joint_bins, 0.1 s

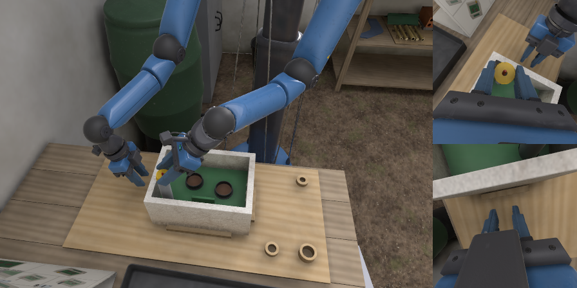R joints 10 32 53 17 -92 -115, 591 -244 98, -7 30 -95, 97 24 0, 28. L joints -25 24 77 24 -64 145, 618 -128 218, 38 -58 -72, -84 -55 0, 37. Torso joints 823. Base. Camera 968 183 850, -60 -26 -76, -38 93 -2

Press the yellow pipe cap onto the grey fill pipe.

128 128 128 128 128 128 77 128 128 127 128 129 128 2 128 128 128 128
